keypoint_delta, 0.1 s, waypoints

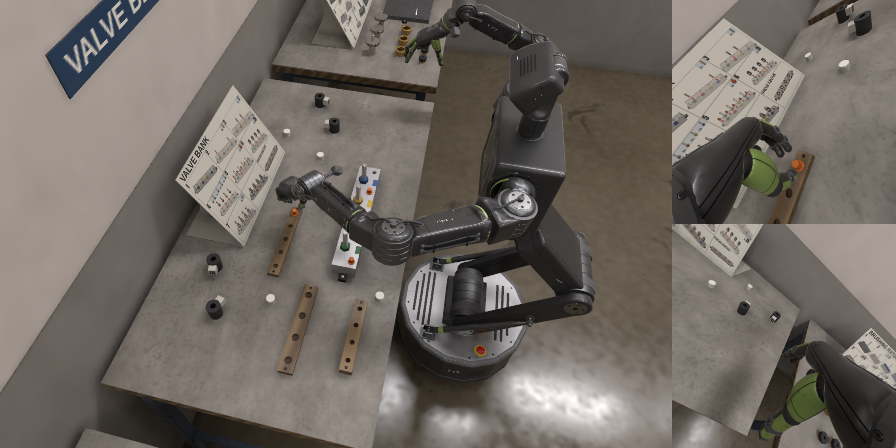R 302 994 1476, 1 100 0, -97 1 24, 96, tips 15 -12 123, 23 106 124, 6 106 125, -10 40 66, -21 39 60. L -129 1139 952, -4 100 3, 61 5 -79, 25, tips 15 -27 124, 24 -67 125, 6 -67 125, -10 -40 66, -21 -39 59. Base. Camera 1212, 0 80 61, 100 1 0

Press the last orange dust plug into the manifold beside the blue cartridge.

R502500500498501500498499500t500500500i499500500m499500500r500500500l500500500 L496509498501501497496500505t500500500i500500500m500500500r500500499l500500500 B500500500
